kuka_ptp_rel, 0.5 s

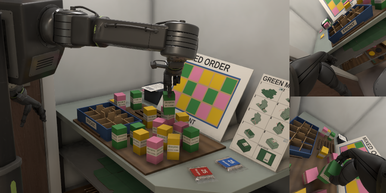R joints 82 80 -102 112 81 -36 -1, 468 -317 192, 0 -1 -100, 83 56 0, 37, tips 13 14 104, 20 64 105, 5 64 105, -8 34 50, -18 34 45. L joints -45 8 -9 140 0 -62 0, 240 155 54, -8 0 -100, -98 21 8, 81, tips 13 10 103, 18 -89 104, 3 -90 105, -11 -90 102, -24 -88 86. Torso joints 798. Base. Camera -823 -977 678, 81 48 -33, 51 -86 0

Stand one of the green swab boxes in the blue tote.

R: PTP_REL {A1 -0.34, A2 -11.49, A3 0.30, A4 2.87, A5 3.65, A6 -2.16, A7 -9.16}
R: GRIP(23.0)
L: PTP_REL {A1 -0.01, A2 0.00, A3 0.00, A4 -0.04, A5 0.00, A6 0.06, A7 0.00}
